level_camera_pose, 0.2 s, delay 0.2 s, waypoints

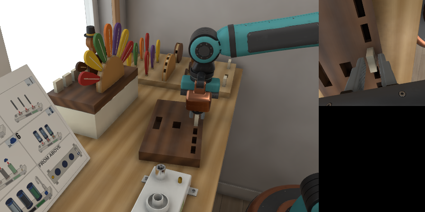R 131 487 771, 0 100 0, 99 0 -17, 24. Base. Camera 554, 1 51 86, 100 -3 0
R533622443500600500599500483024 B500500500

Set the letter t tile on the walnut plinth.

R536612449500600500599500483028 B500500501
